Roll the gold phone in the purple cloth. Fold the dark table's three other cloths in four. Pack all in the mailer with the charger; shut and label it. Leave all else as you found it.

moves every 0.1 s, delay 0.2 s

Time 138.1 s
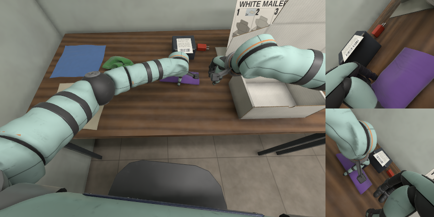C562 R544599333500600499489500599023t513521604i518557606m503557605e615555280 L520637371500600502483502401059t513511603i513414605m505464562e453578308 E506554

L497477498
L495484498500499500500
L492488496
L489490494500499500500
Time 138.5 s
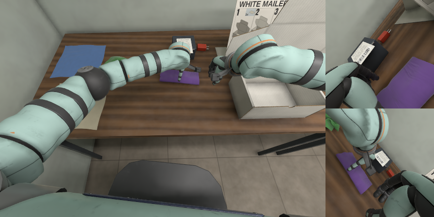C562 R544599333500600500489500599023t513521604i518557606m503557605e615555280 L519627370500600502484502401059t513511603i513414605m505464562e449575310 E506554

L484490493499498500500
L480491491e479498501
L476492489500499500500e474498500
L473492488500499500500
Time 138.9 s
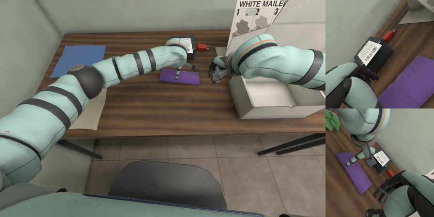C562 R544599333499600499489500599023t513521604i518557606m503557605e615555280 L514623368500600501486501401059t513511603i513414605m505464562e442575310 E506554

L469493487499498500500
L466494485
L463495484499499500500
L459495483499499500500
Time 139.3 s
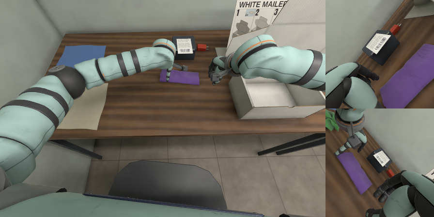C562 R544599334499600499489500599023t513521604i518557606m503557605e615555280 L501621363500600501488501401059t513511603i513414605m505464562e427575309 E506554

L456496481499498500500
L454497480e457493484
L452497479
L453498480499499500500
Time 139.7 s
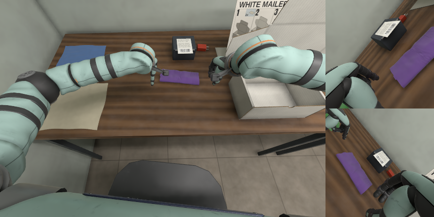C562 R544599334500600499489500599023t513521604i518557606m503557605e615555280 L481619354501600501490501401059t513511603i513414605m505464562e408574302 E506554

L464499484
L477499490500499501500
L489499495
hold
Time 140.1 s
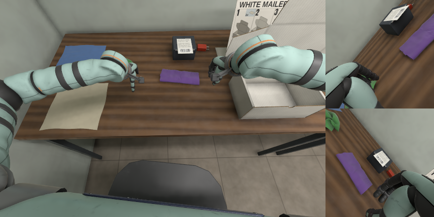C561 R544599334500600500489500599023t513521604i518557606m503557605e616555280 L466619348501600501491501400059t513511603i513414605m505464562e394571294 E506554

hold
hold
hold
hold
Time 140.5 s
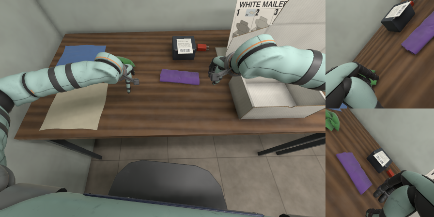C562 R544599334500600499489500599023t513521604i518557606m503557605e615555280 L464619347500600501491501400059t513511603i513414605m505464562e393570293 E506554

Lm500500501
Li502497499m500499510
Li503497499m499488529
Li504496499m498469539
Li503496499m499451533
Lm500461517
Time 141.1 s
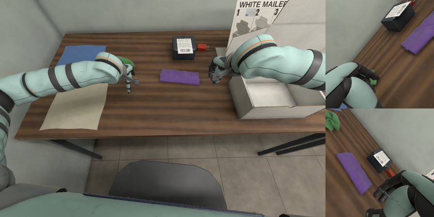C562 R544599334500600499489500599023t513521604i518557606m503557605e615555280 L464619347500600501491501400061t513511603i515415605m504461581e393570294 E506554

Lm500472503
Li501499500
hold
L496499497
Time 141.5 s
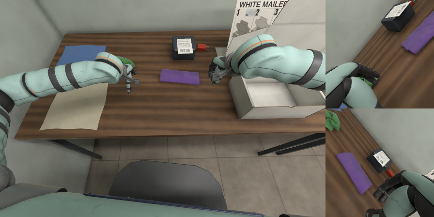C562 R544599334500600499489500599023t513521604i518557606m503557605e615555280 L464619347500600501491501400081t513511603i517411604m504415606e393571294 E506554

L489499495500499500500m500499500
L479499491
L467500486500498500500
L461502483500497500500
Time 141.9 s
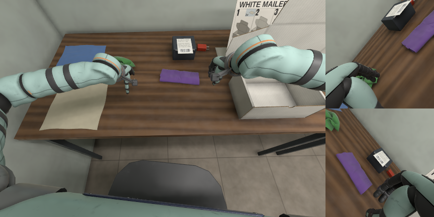C562 R544599334500600499489500599023t513521604i518557606m503557605e615555280 L461619346500600500492500400081t513511603i518411604m504411605e389569290 E506554

L460505483499497500500
L461506485499497500500
L463508487500497500500
L466510489500497500500
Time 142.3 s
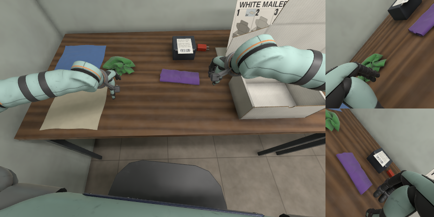C561 R544599334500600500489500599023t513521604i518557606m503557605e616555280 L444621339500600500496500400081t513511603i518411604m504410605e378562278 E506554

L468511490500497500500
L471515491
L475522492e495496489
L481523494e498502494
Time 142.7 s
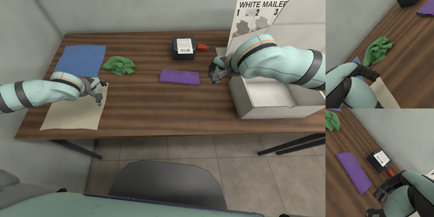C561 R544599334500600499489500599023t513521604i518557606m503557605e616555280 L429626335501600500500500400081t513511603i518411604m504410605e372557268 E506554

L487517497
L494509498
L498503498
hold
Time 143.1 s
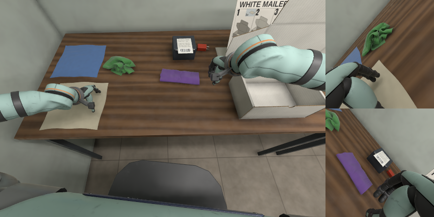C562 R544598334500600499489501599023t513521604i518557606m503557605e616555280 L422635333501600500500500400081t513511603i518411604m504410605e371558265 E506554

hold
hold
L501498500
hold
L501502499
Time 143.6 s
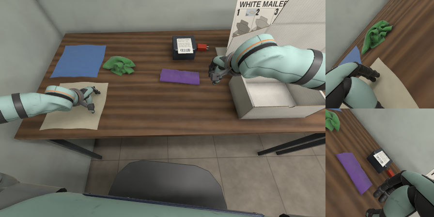C562 R544598334500600499489500599023t513521604i518557606m503557605e616555280 L421636333500600500500500400081t513511603i518411604m504410605e371558265 E506554

L501504499501499500500
L501503499502499501500
L501502499502500501500
hold
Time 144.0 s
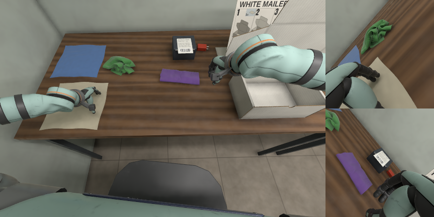C562 R544598334500600499489500599023t513521604i518557606m503557605e616555280 L422638333500600501501501400081t513511603i518411604m504410605e371560265 E506554

L500500499
hold
L501500500
L501500500
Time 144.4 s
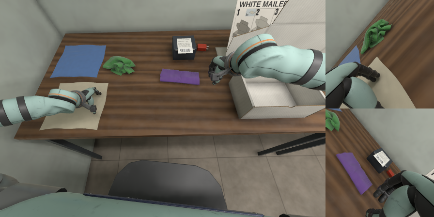C562 R544598334500600499489500599023t513521604i518557606m503557605e616555280 L422638333500600502501502400081t513511603i518411604m504410605e371561265 E506554

L500500499
L500501499
hold
hold
hold
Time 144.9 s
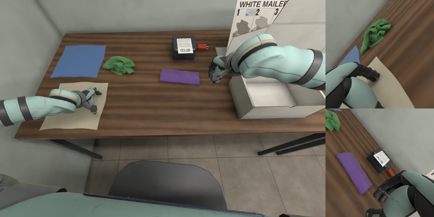C561 R544598334500600500489500599023t513521604i518557606m503557605e615555280 L422639333500600502501502400081t513511603i518411604m504410605e371561265 E506554

L501501499t500499500
L503501499
L507501499t501498501m500500501
L511501499
L515501499
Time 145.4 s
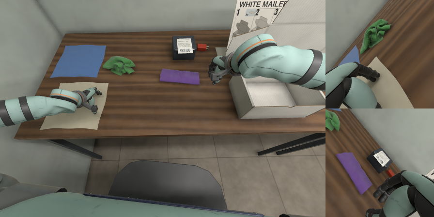C561 R544599334500600500489500599023t513521604i518557606m503557605e616555280 L423639333499600502501502400081t511512603i518411604m503410605e372562266 E506554

L518501500
L519501500t503498501
L520501499
L520501499
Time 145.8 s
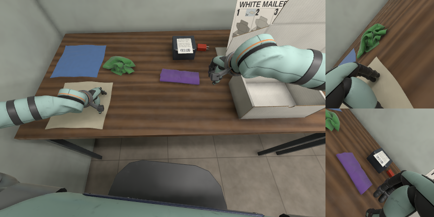C561 R544599334500600500489500599023t513521604i518557606m503557605e615555280 L430639334499600502501502400081t511511603i518411604m503410605e374567269 E506554

L520501500t503498501m501501500
L519501500
L519501499
L519501499t503498501m501501500
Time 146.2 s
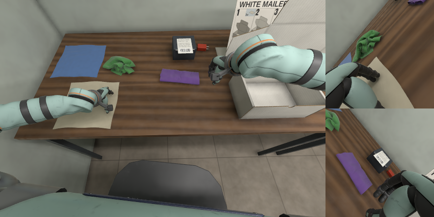C561 R544599334500600500489500599023t513521604i518557606m503557605e615555280 L438639334499600502501502400081t512511603i518411604m503410605e378572272 E506554

L520501500
L520501500
L519501499
L519501499
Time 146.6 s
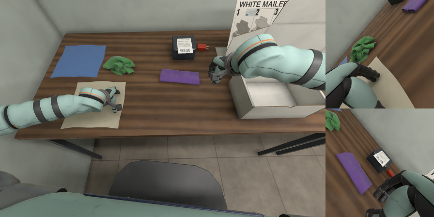C561 R544598334500600500489500599023t513521604i518557606m503557605e616555280 L446639334499600502501502400081t513511603i518411604m504411605e382578276 E506554

L519501500
L519501500
L520501499
L520501499m500501501
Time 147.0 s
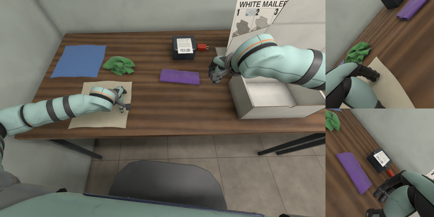C561 R544598334500600500489500599023t513521604i518557606m503557605e615555280 L454639335499600502501502400081t513511603i518411604m504410605e387583279 E506554

L520502499
L519502499t502497501
L519502499
L519502500m500501500
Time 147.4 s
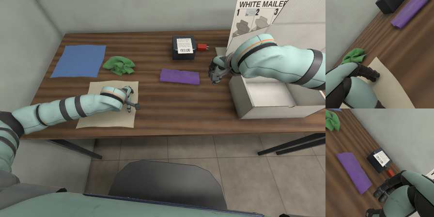C561 R544598334500600500489500599023t513521604i518557606m503557605e615555280 L462639335499600502501502400081t513511603i518411604m503410605e393588282 E506554

L519501500t502498501
L519501500
L520501499
L520501499
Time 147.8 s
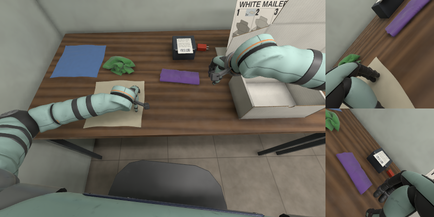C562 R544599334500600499489500599023t513521604i518557606m503557605e615555280 L470639336499600502501502400081t513511603i518411604m503410605e400592285 E506554

L519501500m501501500
L518501499
L516501499
L512501499
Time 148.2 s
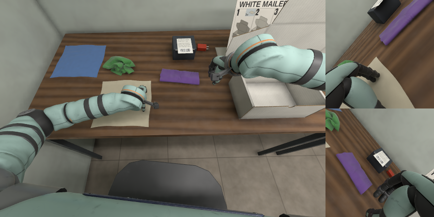C562 R544598334500600500489500599023t513521604i518557606m503557605e615555280 L478639336499600502501502400081t513511603i518411604m503411605e407595288 E506554

L508501499
L504501499
hold
hold
